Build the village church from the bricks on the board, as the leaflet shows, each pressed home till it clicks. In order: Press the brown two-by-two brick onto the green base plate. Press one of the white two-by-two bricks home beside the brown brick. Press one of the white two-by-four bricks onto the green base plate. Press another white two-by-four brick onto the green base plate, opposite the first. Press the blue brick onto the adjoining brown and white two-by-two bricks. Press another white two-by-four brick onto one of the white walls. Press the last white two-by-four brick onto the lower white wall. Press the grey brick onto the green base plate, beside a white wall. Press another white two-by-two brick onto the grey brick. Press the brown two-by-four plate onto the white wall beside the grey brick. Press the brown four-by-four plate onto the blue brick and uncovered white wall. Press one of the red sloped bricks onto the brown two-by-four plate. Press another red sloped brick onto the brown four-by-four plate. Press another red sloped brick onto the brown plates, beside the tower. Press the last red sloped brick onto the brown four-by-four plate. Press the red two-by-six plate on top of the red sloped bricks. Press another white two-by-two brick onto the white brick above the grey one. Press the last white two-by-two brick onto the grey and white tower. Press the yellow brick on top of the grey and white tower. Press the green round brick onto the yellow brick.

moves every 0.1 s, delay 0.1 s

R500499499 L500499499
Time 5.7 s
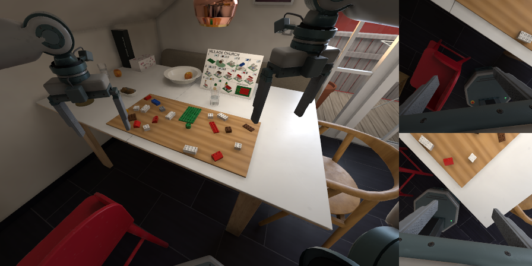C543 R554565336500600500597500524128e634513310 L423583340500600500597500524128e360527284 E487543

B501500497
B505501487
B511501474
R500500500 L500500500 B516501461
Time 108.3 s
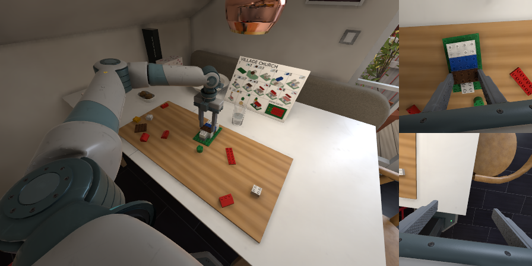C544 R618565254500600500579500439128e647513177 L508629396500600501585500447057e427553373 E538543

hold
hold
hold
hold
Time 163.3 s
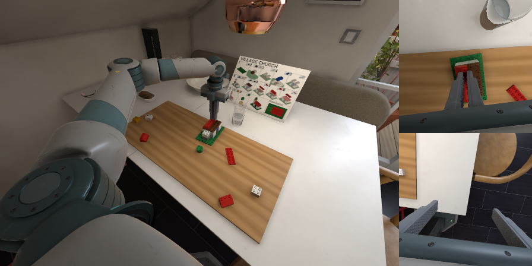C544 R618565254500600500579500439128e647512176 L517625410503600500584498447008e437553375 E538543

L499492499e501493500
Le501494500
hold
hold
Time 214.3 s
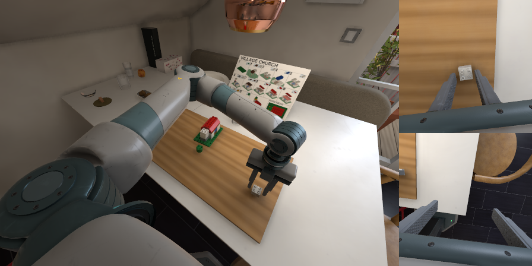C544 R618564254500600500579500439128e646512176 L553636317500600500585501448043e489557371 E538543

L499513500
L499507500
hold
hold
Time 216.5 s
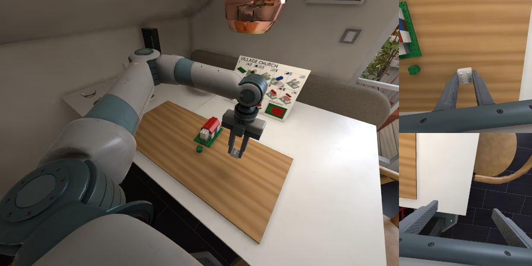C544 R618564254500600500579500439128e647512176 L531615348500600500585500448030e451545376 E538543

L459486557
L458490558
L458494558
L458498558e456503491
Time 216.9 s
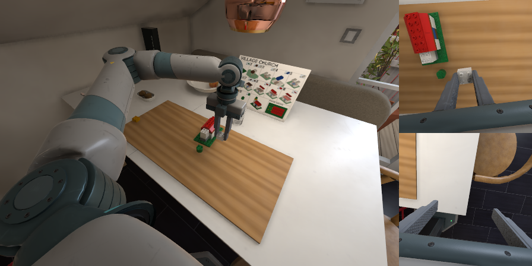C544 R618564254500600500579500439128e647512176 L518611366500600500585500448030e433545374 E538543

L460502556e462502491
L465510548
L473518537
L482520523
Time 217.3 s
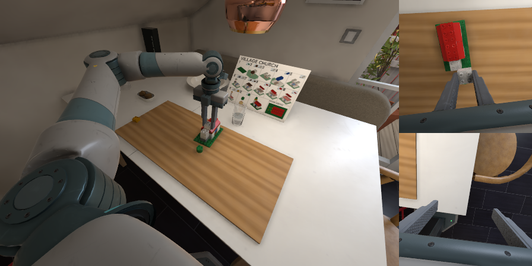C544 R618565254500600500579500439128e647512176 L508613381500600499585500448030e424547372 E538543

L491518512
hold
hold
hold
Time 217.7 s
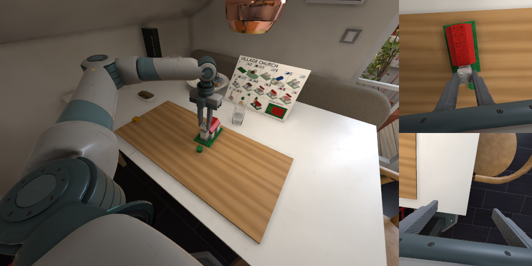C544 R618565254500600500579500439128e647512175 L504619385500600500585500448030e421550371 E538543

hold
L500502499500499500500
L500505500
L500509501
L501510501
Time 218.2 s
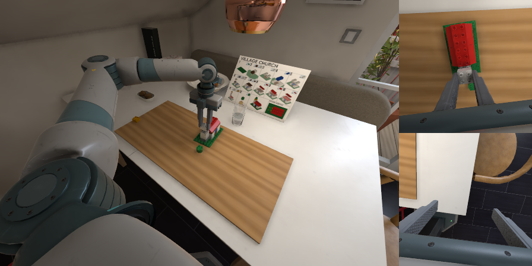C544 R618565254500600500579500439128e647512176 L505620385500600500586500449030e421550371 E538543

L501509501
L501507500
L500505500
hold
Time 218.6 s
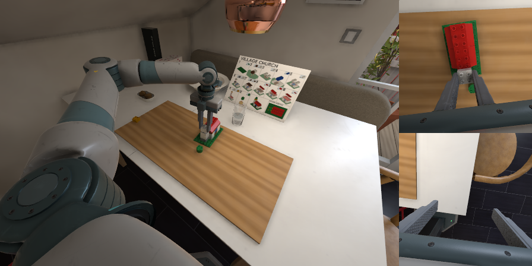C544 R618565254500600500579500439128e647512176 L505623386500600500586500449030e422551371 E538543

L499502500
L499502499
L499503499
L499505499
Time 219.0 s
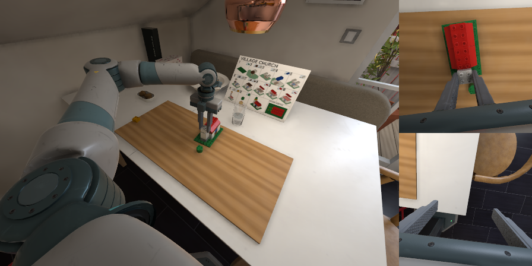C544 R618565254500600500579500439128e647512176 L505624386500600500586500449030e421552371 E538543

L499508499
L499511499
L499511499
L499508499
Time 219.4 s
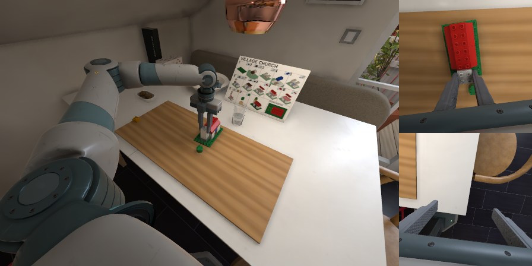C544 R618565254500600500579500439128e647512176 L505625386500600501586500449030e422552371 E538543

L499505499
L499502499
L499501499
hold
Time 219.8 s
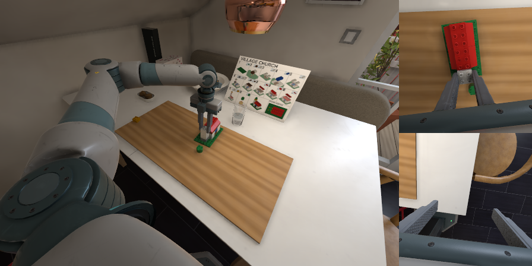C544 R618565254500600500579500439128e647512176 L505624386500600500586500449030e422552371 E538543

hold
hold
L499499499
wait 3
L500499499500500500510
hold
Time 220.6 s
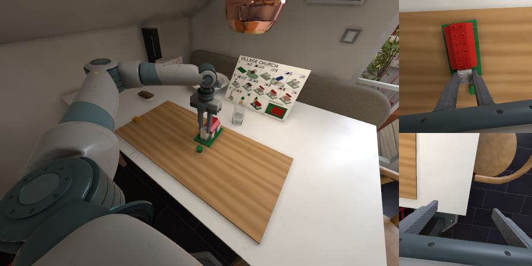C544 R618565254500600500579500439128e647512176 L505624386500600500586500449030e421552371 E538543

hold
hold
L499497499
L499493499
L497484500
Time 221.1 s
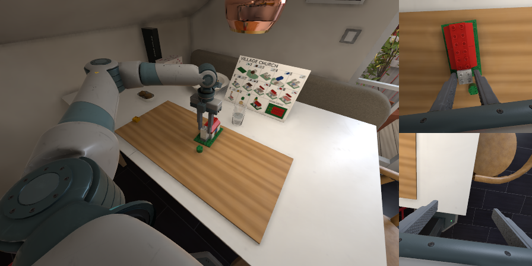C544 R618565254500600500579500439128e647512175 L505624386500600500586500449040e421552371 E538543

L493472502
L484463506
L469464512
L454471518500499500500
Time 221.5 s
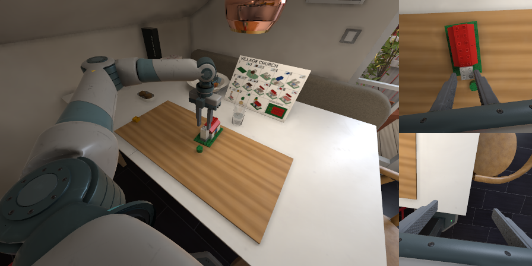C544 R618565254500600500579500439128e647512175 L502616387500600500586500449040e418549369 E538543

L442482523
L435492526
L432497527500499500500
L431500528500498500500e458502476
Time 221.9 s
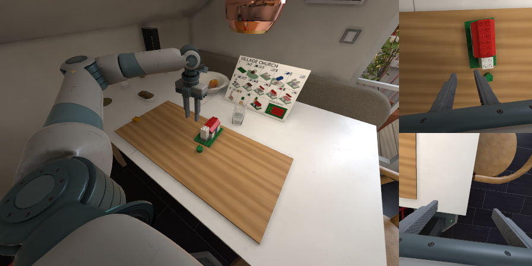C544 R618565254500600500579500439128e647512175 L488611393500600500586500449040e407549365 E538543

L431502527
L431504527500498500503
L431507527
L432509528
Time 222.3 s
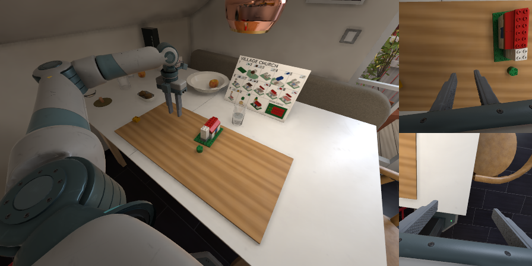C544 R618564254500600500579500439128e647512176 L463611403501600500587499451043e391551355 E538543

L432511527501499501500
L433513527
L433515526501498501500
L433517527
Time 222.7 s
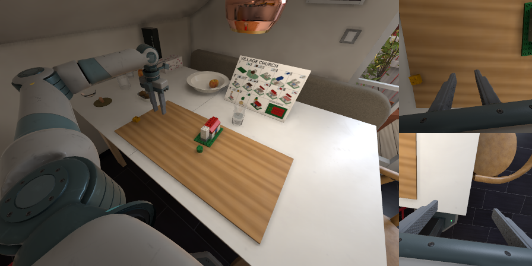C544 R618564254500600500579500439128e647512176 L442615411501600500588499452043e384553348 E538543

L433518526
L434519526
L436520525501499500500
L442523523
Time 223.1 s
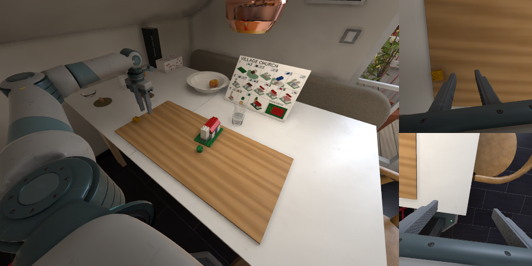C544 R618564254500600500579500439128e647512176 L421621420500600500588499453043e380554345 E538543

L452527519
L464529514501499501500
L479525508
L490518503
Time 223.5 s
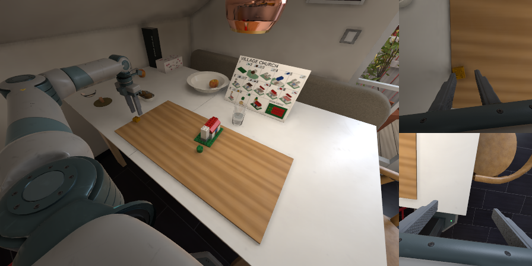C544 R618564254500600500579500439128e647512176 L407630426501600500589499454043e380555345 E538543

hold
L499503499
hold
hold
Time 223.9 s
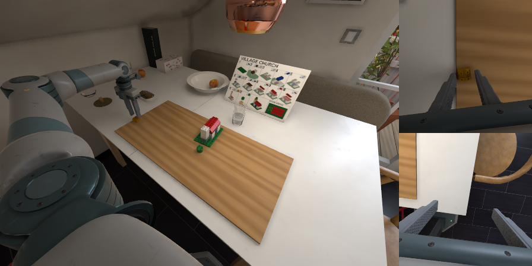C544 R618564254500600500579500439128e647512176 L405634426500600500589500454043e380556345 E538543

hold
hold
L501498499
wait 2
L500501498
L499505498500499500500
L498511498
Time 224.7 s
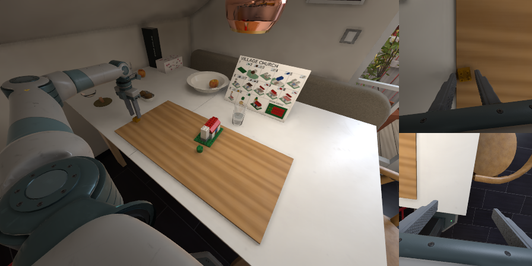C544 R618564254500600500579500439128e647512176 L405634426500600500589500454043e380556345 E538543

L498515498
L498515498
L499512499
hold
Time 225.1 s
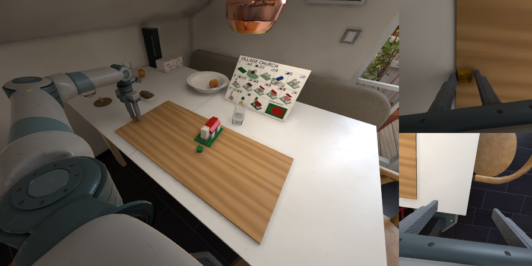C544 R618564254500600500579500439128e647512176 L404639426500600500589500455043e381556345 E538543

L500503499
hold
L500499499500500500460
L500498499500500500460
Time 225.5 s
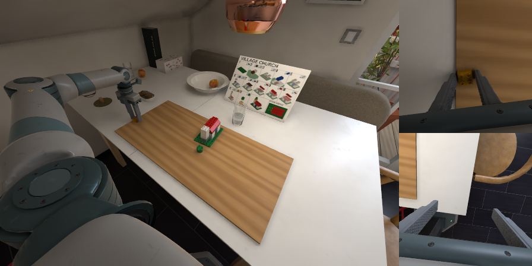C544 R618564254500600500579500439128e647512176 L404640426500600500589500455030e381557346 E538543

L500498499500500500469
hold
L501497499
L501493499
L502486498
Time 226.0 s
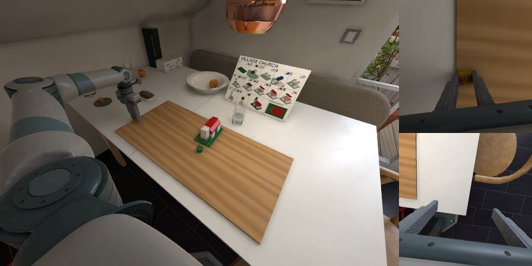C544 R618564254500600500579500439128e647512176 L404640426500600500589500455030e381557346 E538543

L508474495
L516464492
L531460486
L544461481500501500500
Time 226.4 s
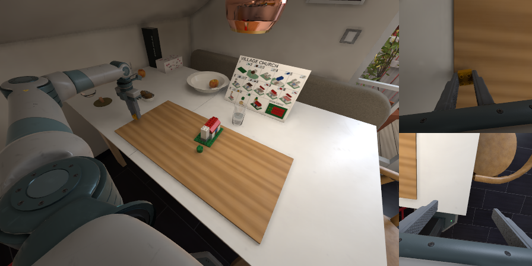C544 R618564254500600500579500439128e647512176 L409631425500600500589500455030e380555344 E538543

L554465477
L559468475499502500500
Re500500502 L562471473e511494510
L563473473e514493513
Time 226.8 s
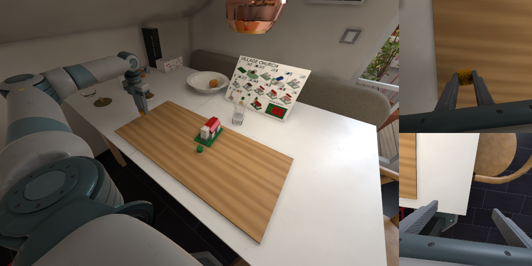C544 R618564254500600500579500439128e647512176 L426621418500600500589501454030e381554346 E538543

L564474472500501500500
L565475472500502500500
L565478471
L566481472
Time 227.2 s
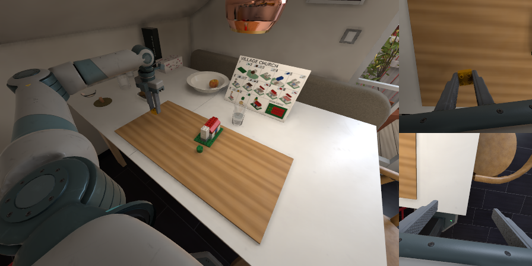C544 R618564254500600500579500439128e647512176 L446614410499600501588501452030e386552350 E538543

L566485472499501499500
L567487472499502499500e534491524
L567490471
L568493471
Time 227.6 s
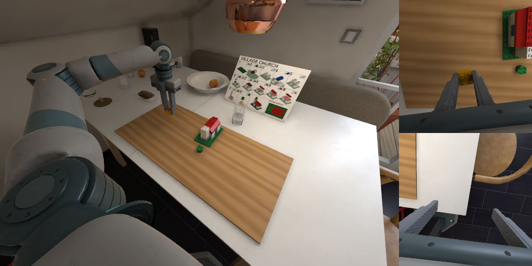C544 R618565254500600500579500439128e647512176 L467610402500600500587500451030e395550358 E538543

L568495471500501500500
L568498471500502500500
L567500471e550494524
L564503472e548494521
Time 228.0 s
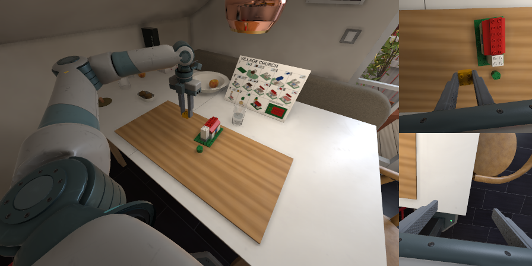C544 R618565254500600500579500439128e647512176 L489609393499600500586501450030e409548366 E538543

L555510476500501499500
L543517481
L528519487
L514517493
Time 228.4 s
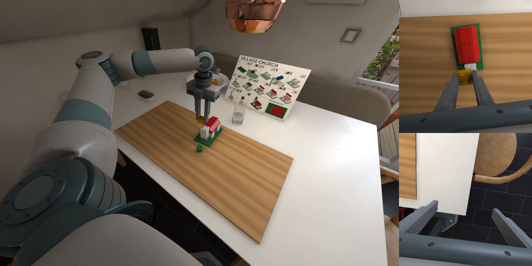C544 R618564254500600500579500439128e647512176 L503612388499600500586501449030e419547370 E538543

L505511496
hold
hold
hold
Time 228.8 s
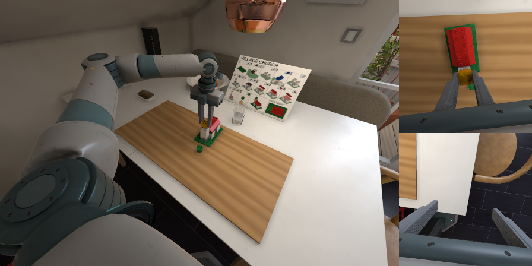C544 R618564254500600500579500439128e647512176 L506615386500600500586500449030e422549371 E538543

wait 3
L499500500
hold
hold
L499501500
L499503500
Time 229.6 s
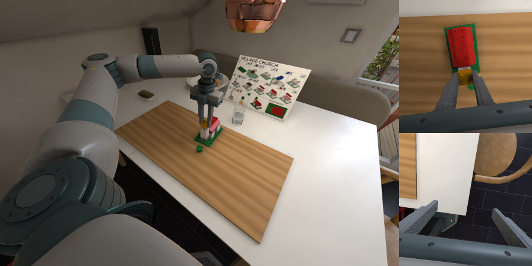C544 R618564254500600500579500439128e647512176 L505616386500600500586500449030e422549371 E538543

L499505500
L499505500
L500504500
L500503500
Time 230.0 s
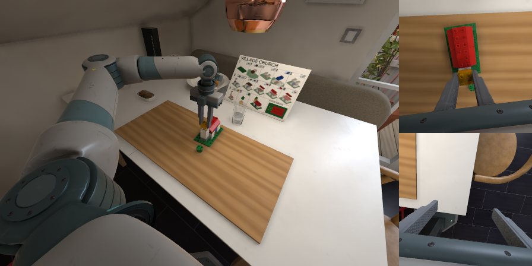C544 R618564254500600500579500439128e647512176 L505618387500600500586500449030e422550371 E538543

L500502500
L500502499
L499503499
L499505499
L499508499
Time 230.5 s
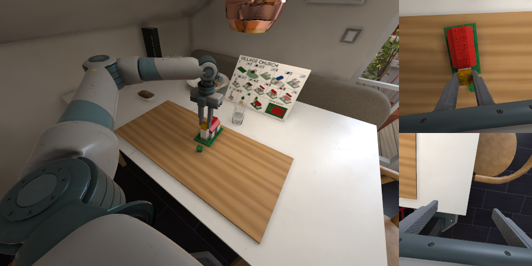C544 R618564254500600500579500439128e647512176 L505618387500600500586500449030e422550371 E538543

L499511499
L499511499
hold
L499505500
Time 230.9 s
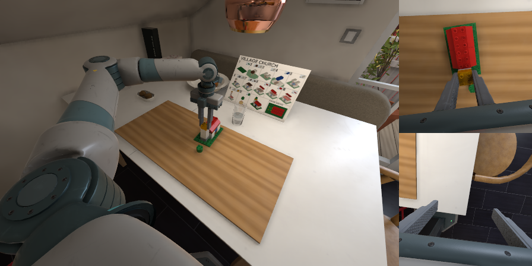C544 R618564254500600500579500439128e647512176 L505619387500600500586500449030e422551372 E538543

L499502500
L499501499
hold
L499501499
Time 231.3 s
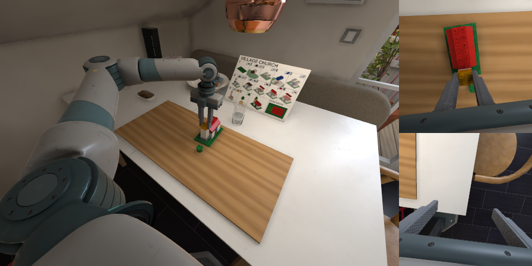C544 R618564254500600500579500439128e647512176 L505619387500600500586500449030e422550371 E538543

hold
hold
L499499499
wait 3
L500499499500500500510
hold
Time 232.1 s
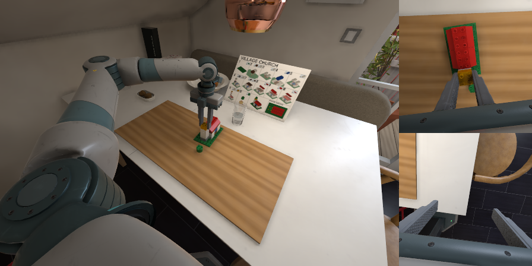C544 R618564254500600500579500439128e647512176 L505619387500600500586500449040e422550371 E538543

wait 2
L499498499
L499494499
L499486498
L498474496
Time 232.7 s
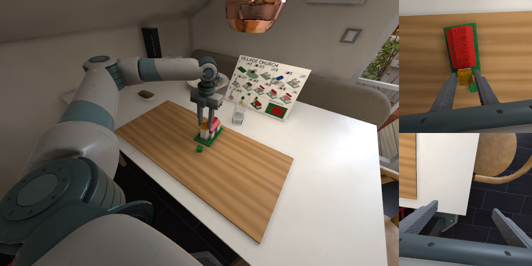C544 R618564254500600500579500439128e647512176 L505618387500600500586500449040e422550371 E538543

L495468487500499500500
L489472470
L483485456500498500500
L481501451500498500500
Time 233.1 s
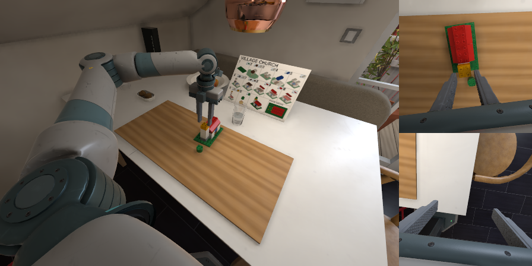C544 R618564254500600500579500439128e647512176 L504610382500600500586500449040e418547370 E538543

L483516458500498500503
L489528472e492510497
L494535485e498510499
L498539493
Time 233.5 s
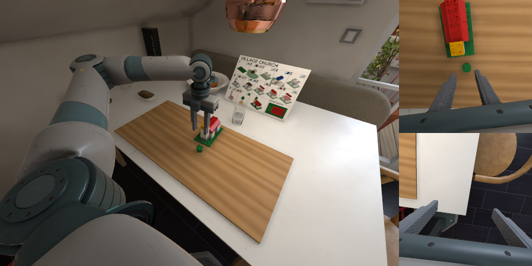C544 R618564254500600500579500439128e647512176 L499615370500600501587500451043e414550368 E538543

L499539497
L499538498
L499534499
L499526499
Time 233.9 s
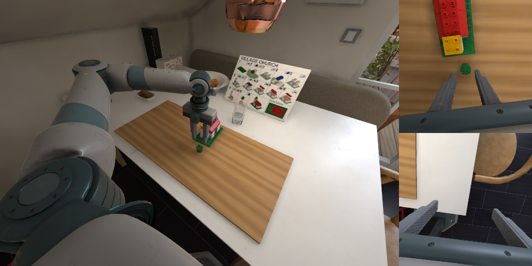C544 R618564254500600500579500439128e647512176 L499627369500600500587500451043e414554368 E538543

L500518500
hold
hold
hold
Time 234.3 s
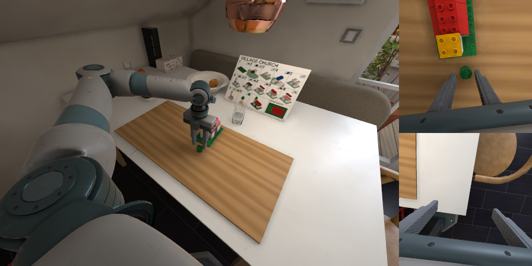C544 R618564254500600500579500439128e647512176 L499633369500600500587500451043e414556368 E538543

hold
L500502499
L500506499
L500512499
L500516500
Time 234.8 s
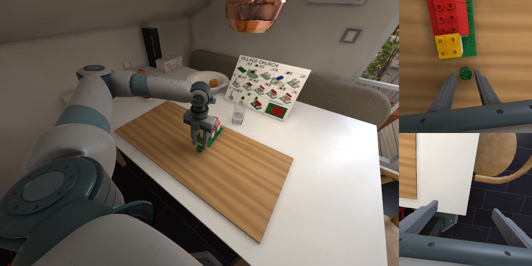C544 R618564254500600500579500439128e647512176 L499634369500600500587500451043e415557368 E538543

L500516500
L500512500
hold
L499503499
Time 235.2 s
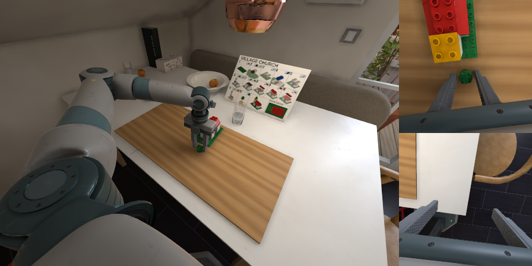C544 R618564254500600500579500439128e647512176 L499639369500600500587500451043e415559368 E538543

hold
L499500499500500500460
L499499499500500500460
L500499499500500500464
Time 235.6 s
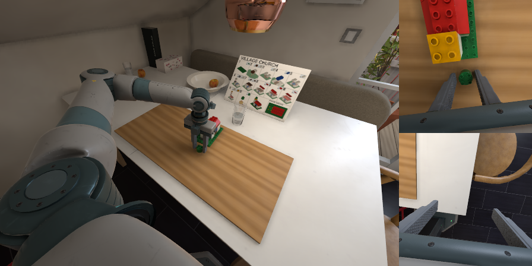C544 R618564254500600500579500439128e647512176 L499640369500600500587500451036e415559368 E538543

hold
L500498499
L500493500
L499486500
L499474500
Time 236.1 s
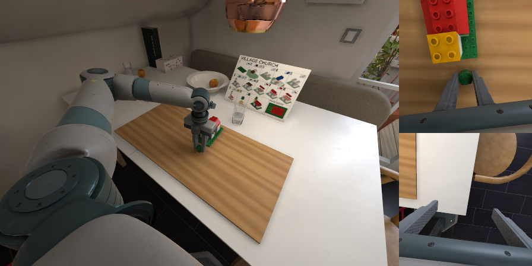C544 R618564254500600500579500439128e647512176 L499638369500600500587500451030e415559368 E538543

L499462499
Re500500503 L500452499e500479500
L500446499
L500443499
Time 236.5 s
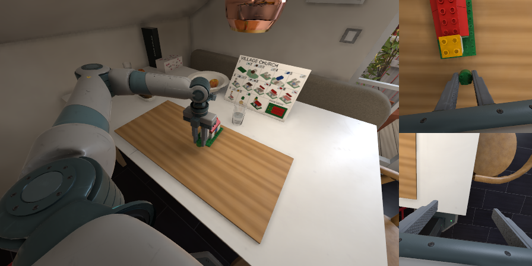C544 R618564254500600500579500439128e647512176 L499626369500600500587500451030e414553368 E538543

L501444501
L505452514
L511463530500501501500
L516479544500502501500
